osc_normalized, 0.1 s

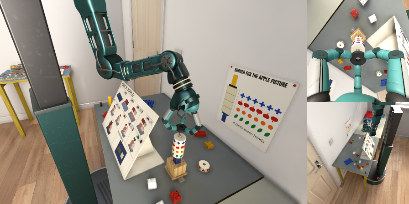R 221 -377 964, 0 0 -100, -8 100 0, 33, tips 0 -25 136, 22 13 136, -21 12 136. Base. Camera -137 -653 1304, 56 69 -47, 78 -62 2

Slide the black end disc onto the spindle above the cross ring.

[0.000, 0.000, -0.013, 0.000, 0.000, 0.000, 0.75, 0.000, 0.000, 0.000, 0.000, 0.000, 0.000, 0.000, 0.000, 0.000, 0.000, 0.000, 0.000]
